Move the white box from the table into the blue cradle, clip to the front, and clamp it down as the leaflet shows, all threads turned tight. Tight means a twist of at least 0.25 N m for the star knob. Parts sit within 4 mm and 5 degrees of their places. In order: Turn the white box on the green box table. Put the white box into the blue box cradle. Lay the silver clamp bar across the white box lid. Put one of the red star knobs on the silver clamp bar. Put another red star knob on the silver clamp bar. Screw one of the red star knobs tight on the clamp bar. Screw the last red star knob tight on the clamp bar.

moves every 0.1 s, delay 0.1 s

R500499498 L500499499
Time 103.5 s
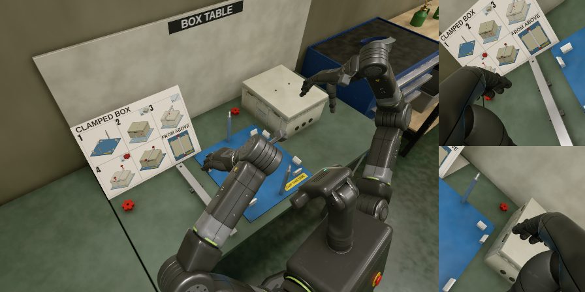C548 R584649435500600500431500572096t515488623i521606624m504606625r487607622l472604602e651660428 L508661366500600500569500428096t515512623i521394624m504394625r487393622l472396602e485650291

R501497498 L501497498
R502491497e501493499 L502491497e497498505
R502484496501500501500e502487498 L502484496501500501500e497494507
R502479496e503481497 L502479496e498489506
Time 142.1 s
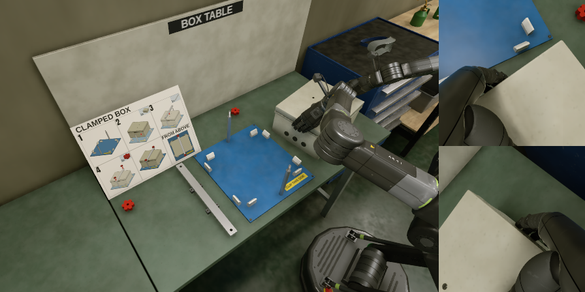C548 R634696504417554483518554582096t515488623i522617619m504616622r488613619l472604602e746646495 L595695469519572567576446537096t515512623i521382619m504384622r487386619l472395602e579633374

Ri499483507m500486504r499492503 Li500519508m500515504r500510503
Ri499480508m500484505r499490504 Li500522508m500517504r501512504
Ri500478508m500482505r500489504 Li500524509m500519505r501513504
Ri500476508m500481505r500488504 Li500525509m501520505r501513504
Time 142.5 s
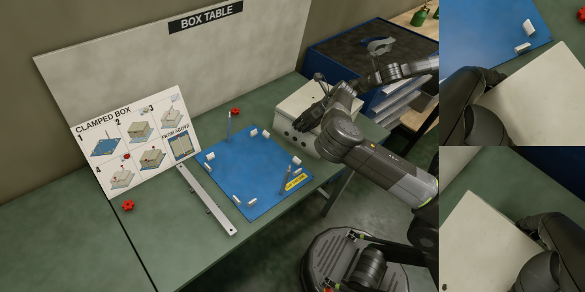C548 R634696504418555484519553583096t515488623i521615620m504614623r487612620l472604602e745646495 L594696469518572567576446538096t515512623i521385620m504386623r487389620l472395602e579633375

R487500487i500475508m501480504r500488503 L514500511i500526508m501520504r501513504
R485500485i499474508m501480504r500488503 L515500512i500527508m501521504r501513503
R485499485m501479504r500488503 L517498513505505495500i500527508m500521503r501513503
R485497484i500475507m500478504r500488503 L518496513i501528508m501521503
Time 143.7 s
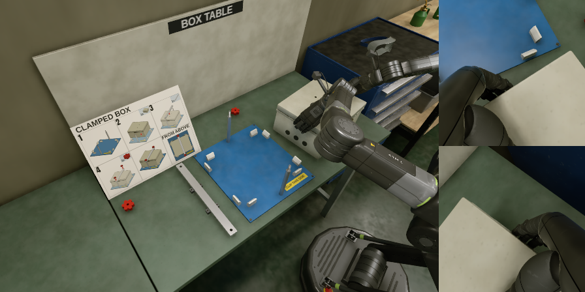C548 R636695507420559488526552582096t515490624i520602625m503599627r488596623l472603603e746646495 L591694468515575564575449542096t515512623i521400626m504401627r488402624l472396602e579632374

Ri502485503m502482499r501497500 Li500522503m501511500r499496499
Rm502484499r500499500 Li500521503m501509500r499495499
Ri502487503m502485499r500501500 Li500520503m501508500r499494499
Rm502486499r500502500 Lm501508500r500495499
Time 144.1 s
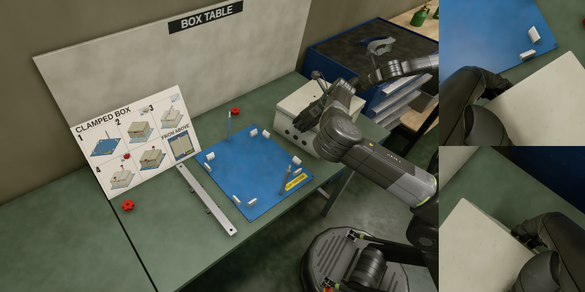C548 R636695506419558487525552581095t515490624i521602625m504599626r488597623l472603603e746646495 L592694467516575565575448541096t515512623i521398625m504399626r487397623l472396602e579632374

Ri501487503m502486500r500503500 Li500520504m501507500
Rm502487500r499504500 Li500520504m501507501
Rm502488500r499504500 Li500520504m501506501
Ri501487503r500504499
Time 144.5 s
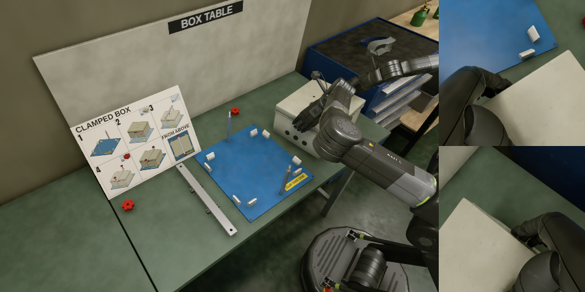C548 R636695506419558487525553581096t515490624i521602625m504600626r487601623l472603603e746646495 L592694468516575565575448541096t515512623i521396625m504397626r488394622l472396602e579632374

Rm502489500r500503499 Li500519504m501506500
Ri501487503m502489500 Li500518504m501505500
Ri501488503m502490500 Lm501504500
Li500517504m501504500
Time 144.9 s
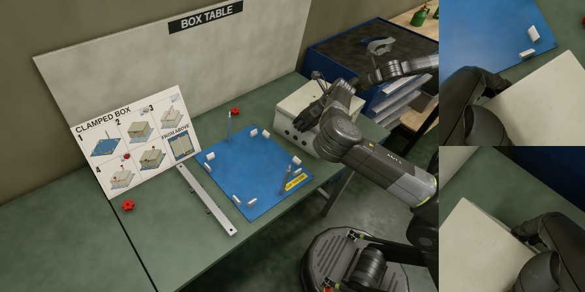C548 R636695506419558487525553581096t515490624i521602625m504601626r488604622l472603603e746646495 L592694468516574565575448541096t515512623i521397625m504397626r488394622l472396602e579632374

Rm502491500 Lm501503500
R494493493 Li500517504
Rm502492500 Lm501503500
Ri500489503m502492500
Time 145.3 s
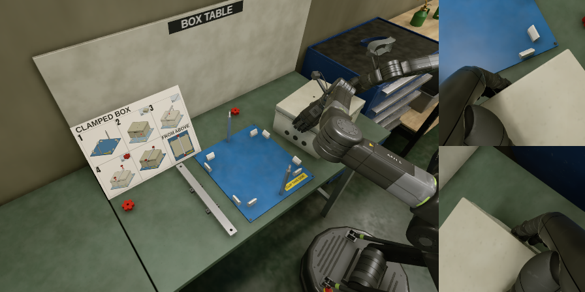C548 R636695506419557487525553581096t515490624i521603625m504601626r488604622l472603603e746646495 L592694468516574565575448541096t515512623i521395624m504395625r488394622l472396602e579632374

Rm502493500 Li501517504
Rm502493500 Lm501503501
hold
hold
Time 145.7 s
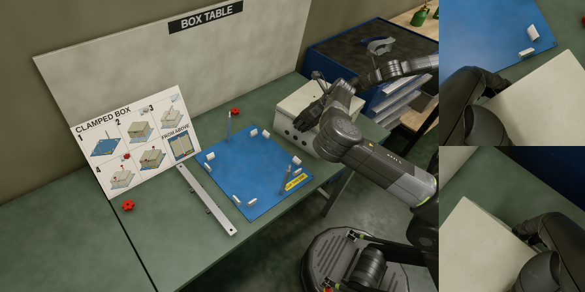C548 R636695506419557487524553581096t515490624i521605624m504604625r488604622l472603603e746646495 L592694468517574565575448541096t515512623i521396625m504395626r488394622l472396602e579632374

R494492492i501486504 L507493503i501515503
R493492491m502492501 L508493504i501514503m501502500
R492491491i501485504 L508492505i501513503
R492490491i501484504 L508491505i501512503
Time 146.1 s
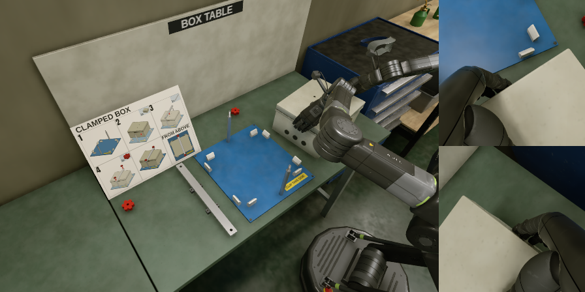C548 R635694506419558487525553581096t515490624i521607624m504605625r488604622l472603603e746646495 L592694468516574565575448541096t515512623i521394624m504393625r488394622l472396602e579632374

Rm502490501 L508491505
Ri501482505m502489501 Li501512503
Ri500480505
Ri500479505m502488501
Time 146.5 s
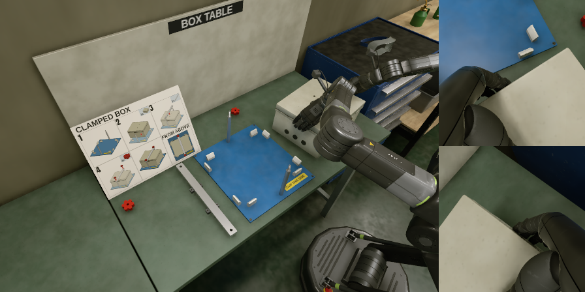C548 R635694506419558487525553581096t515490624i521607624m504606625r488605622l472603603e745646495 L592693469516574565575448541096t515512623i521393624m504392625r488394622l472396602e579632375

Rm502488501 Li501512503
R493492491i501478505m502487501 L508493504m500505501
R492491490 L509492505i502512503m500506501
R491489490i501477505 L510490506
R491487490m502487501 L511487506m501507501
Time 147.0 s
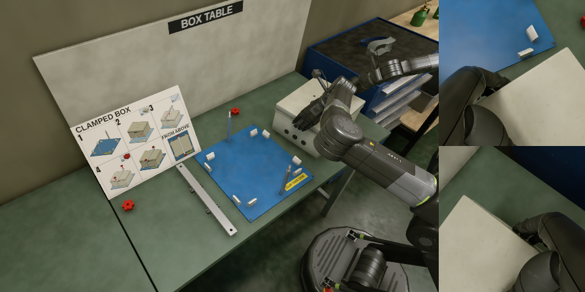C548 R635693505419558488525553581096t515490624i521607624m504606625r488605622l472603603e745646496 L592693469516575565575448542096t515512623i521391623m504391625r488393622l472396602e580631375

R491483490i500476505m502486501 L511484506m501508501
R491480489i500475505 L511481505m501509501r500501500e505492504
R491477489i500474505 L510478505i501514504m501510502e505489502
R492475489m502485501 L510477505i501515504m501511502r500502500
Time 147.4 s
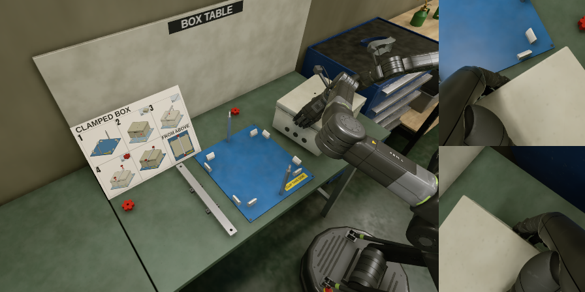C548 R635687505419558488526552581096t515490624i521607624m504606625r488605622l472603603e745644496 L593687469515575565575448542096t515512623i521390622m504390624r488392621l472396602e581628375

R492476490i500473506 L510477505
R492478490i500472506 L510479505m501512502r500503501
R491482490i500471506m502484501 L510482505i501516504m500513502
R491487490
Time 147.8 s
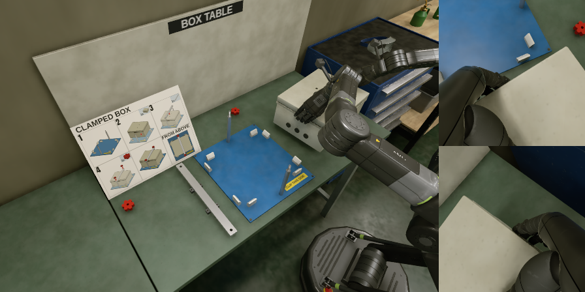C548 R635682505419558488526552581096t515490624i521605624m504604625r488604622l472603603e745643495 L593681469515575565575449542096t515512623i521390623m504390625r488392621l472396602e581626374

Ri500472505 Lm501514502
Ri500472505 Lr500503501
Ri500472505 Li501517505m501515502
Ri500471505 Lm501516502
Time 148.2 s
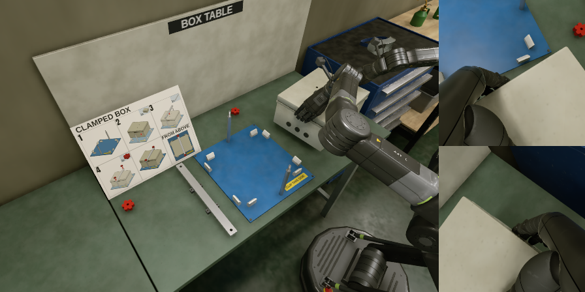C548 R635682506419558488526552581096t515490624i521605624m504604625r488604622l472603603e745643495 L592681469515575564575449542096t515512623i521390623m504391625r488392621l472396602e581625374

R491493488 Lr499504501
R489493486 L508494503m501516502
R484493482500496503500i500470505 L503494500504504499500i501517505m501517502
R473493471500498503500e472489507 L490494492504505499500i501517505m501517502
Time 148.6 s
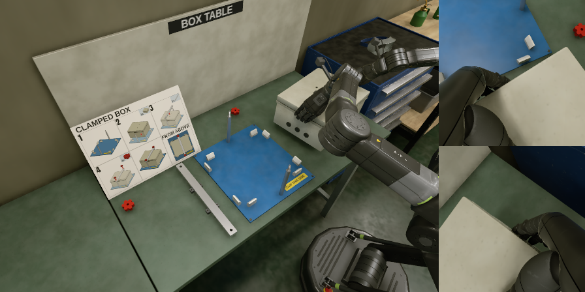C548 R633682504419558489527552581096t515490624i521605624m504604625r488604622l472603603e743643496 L591681467516575565575449541096t515512623i521391623m504392625r487393621l472396602e580625373

R462493461500499503500 L477495483503506499500m501517502
R456493455500499503500i500469505 L470495478503507498500m501517502r500503502e483504469
R455494454500499504500i500469504 L470494478503507498500m501518502e485502467
R457494455500499504500 L472494479503507499500e487504469
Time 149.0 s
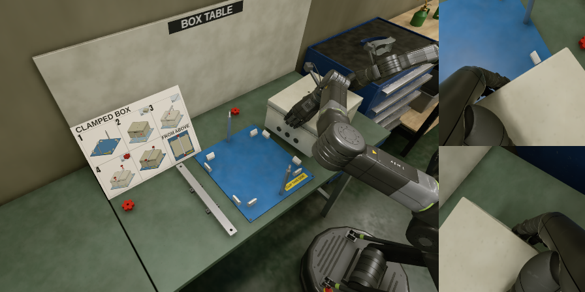C548 R619682490419558494532551580096t515490624i521605625m504604625r488604622l472603603e725637499 L574681456519575564577448538096t515512623i521391623m504392625r487393622l472396602e573627359

R459494456499499504500m502487501 L474494480503507499500i501517505r500503501e489506471
R458493456499499504500 L474493481503508499500m501518501e490508471
R457493456499498503500i499469504 L473493480503507499500r500503500e492507472
R456492457499498504500 L472493479503506499500m501519501e493508472
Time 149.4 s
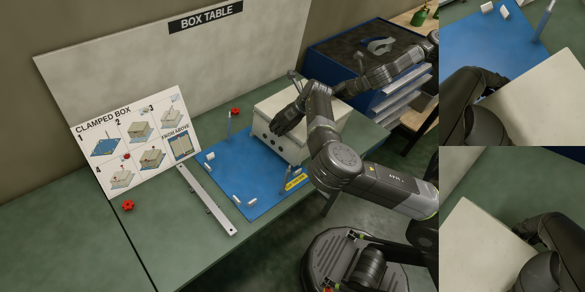C548 R605682477419559498536552578096t515490624i521605624m504604625r488604622l472603603e702633497 L559681445522575562579448533096t515512623i521392623m504392625r487394622l472396602e569630346

R455493459500498504500 L473494480503506499500e495506475
R455493460i500468505 L474494480
R455493461 L474494481
R456493463i500467505 L475493482m501519501
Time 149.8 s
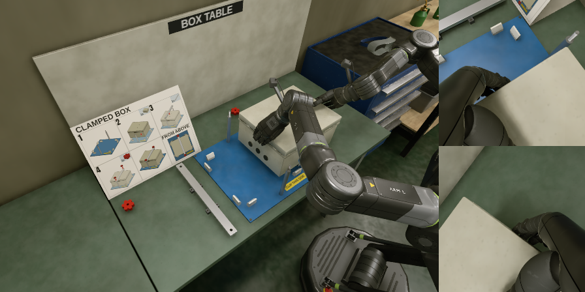C548 R590682464419559500537551578096t515490624i521605624m504604625r488604622l472603603e682631490 L543681433524575562579448532096t515512623i521392623m504393625r487394622l472396602e567632334

R457493464 L477493483
R458493465 L478493483r500502500
R459493465 L478493484e500503488
R460493466i500467504 L479493486r500501501
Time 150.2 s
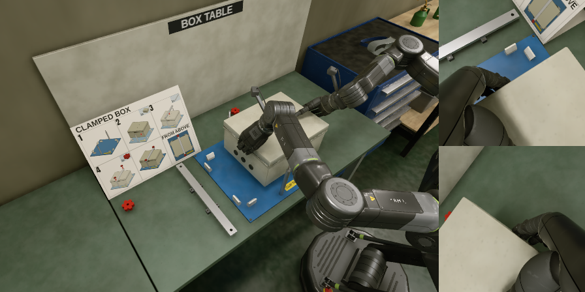C548 R575682454419559500537551578096t515490624i521605624m504604625r488604622l472603603e667632481 L528681422524575562579448532096t515512623i521392623m504393625r487394621l472396602e566635327

R461493467 L479493487m501520501
R463494469i500466504 L482495488
R466496471 L485497491
R476504477m502488500 L495504498
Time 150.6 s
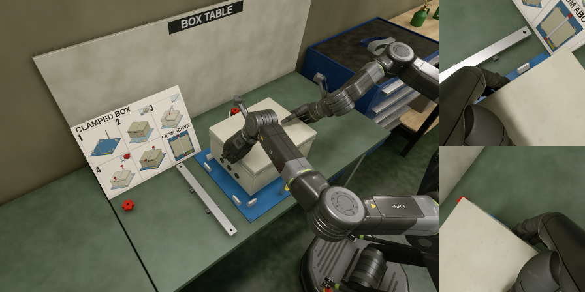C548 R563683445419559500537551578096t515490624i521604625m504603625r488604622l472603603e656633470 L516683413524575562579448532096t515512623i521392623m504393625r487393622l472396602e566637323

R485512483i499467504 L503511504m502520502
R491515489 L510515509r500501500
R493514491 L512514511e499505503
R494511491m502489501 L513511512i500517504
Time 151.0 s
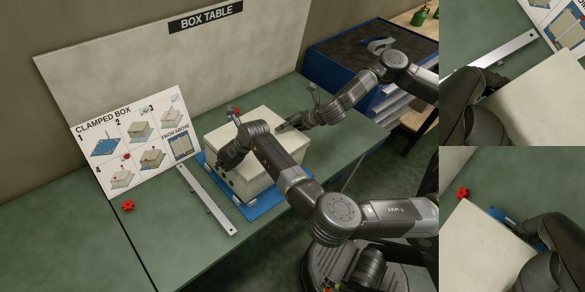C548 R561690444419558500537551578096t515490624i521605625m504603625r488604622l472603603e653638468 L515690412524575562579448532096t515512623i522392623m504393625r487394622l472396602e566640322

R494509490 L513509511m501520501
R493506489 L512507511
R491504491m502489501 L511504511i500516504r501500500
R493499490i500467504 L512499511r500499500
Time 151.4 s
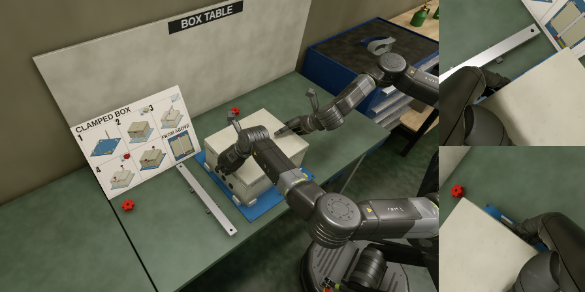C548 R562694445419558501537550578096t515490624i521604625m504603625r488604622l472603603e652640468 L515694413523575562580449531096t515512623i522393624m505394625r488394622l472396602e566642322

Li500515504
Rm501490501
Ri499468504
Rm501491501 Li499514503
R495497491m500491501 L510497509m500518501
R499497494 L506497506
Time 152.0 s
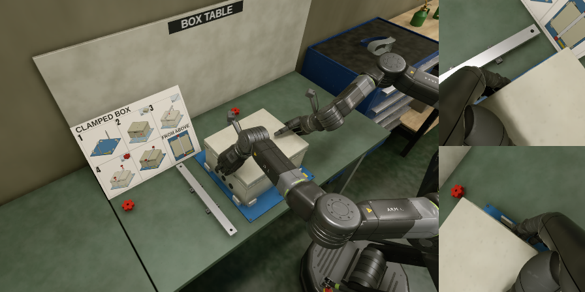C548 R562695445419558501537550578096t515490624i522604625m505603625r488604622l472603603e652640468 L515694413523575562580449531096t515512623i521393624m505395625r488393622l472396602e566642322

R505496499i499469504 L500496501i499513503
R513493504m500493501 L493493495m500515501
R515484506i499474503m500496500 L491483493i500506501m500511501
R511471505i499482502m500504500 L493469494i501501500m501506500
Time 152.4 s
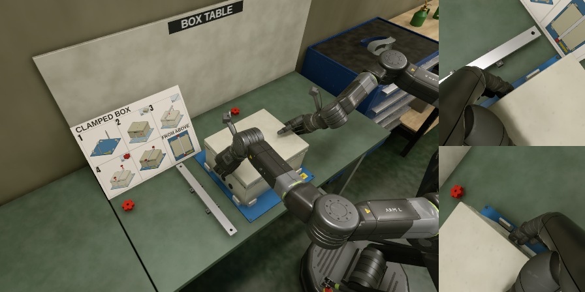C548 R567691447418556497533552579084t515490624i521582629m505595626r488604622l472603603e657639473 L511691410526573563580447529089t515512623i520408628m504409627r488393622l472396602e566642322

R507461503i499494500m500508499 L496461496i501492498m501499500
R504456502i500503500m500508499 L497457497i500488497m500488499
R503460503i501520498 L498465498i500488497m499486499e502484505
R502468503i501523496 L500481500m499489499e501490504
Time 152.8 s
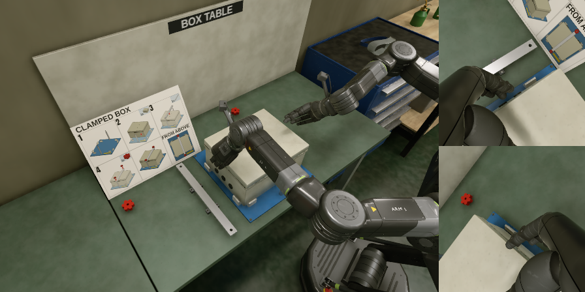C548 R568675448417556496532553579092t515490624i521590628m504604625r488604622l472603603e660631475 L509676409526573563580447528096t515512623i521397625m504397626r488393622l472396602e566637323

R502479501i500517496 Li500496499
Ri500510497
hold
hold
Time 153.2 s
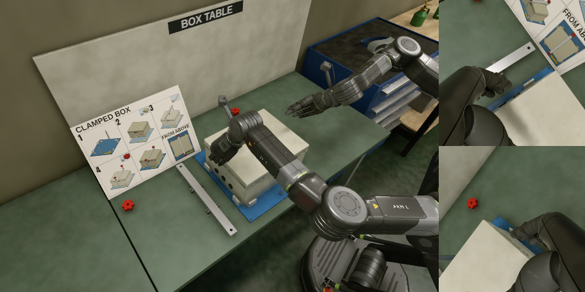C548 R568672448417556496532553579096t515490624i521599626m504604625r488604622l472603603e661628475 L509676409526573563580447528096t515512623i521394624m504394626r488393622l472396602e566636324

R502498500
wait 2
R502499501 L502498500
R503498502 L503497501
hold
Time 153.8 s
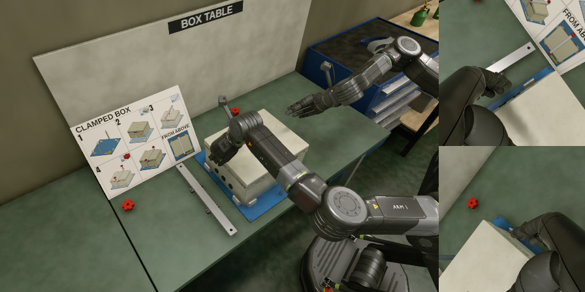C548 R568671448417556496532553579096t515490624i521599626m504604625r488604622l472603603e662628475 L509676409526573563580447528096t515512623i521394624m504394626r488393622l472396602e567636324

hold
hold
hold
B503503500
